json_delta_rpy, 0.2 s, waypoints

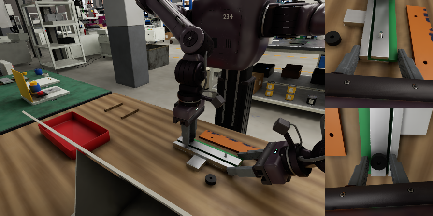R 468 87 890, 0 0 -100, 99 10 0, 35. L 470 243 870, 0 -85 -53, -100 0 0, 63. Base. Camera 894 366 1240, -67 -60 -43, -65 76 -5

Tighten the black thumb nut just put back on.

{"right": {"position": {"x": 0.3, "y": 0.3, "z": 0.4}, "rotation": {"roll": 0.0, "pitch": 0.1, "yaw": 26.8}}, "left": {"position": {"x": -0.1, "y": 0.2, "z": 0.1}, "rotation": {"roll": 0.0, "pitch": 0.0, "yaw": -0.1}, "grip": 0.44}, "base": {"forward": 0.1, "left": 0.0, "turn_left": 0.0}}
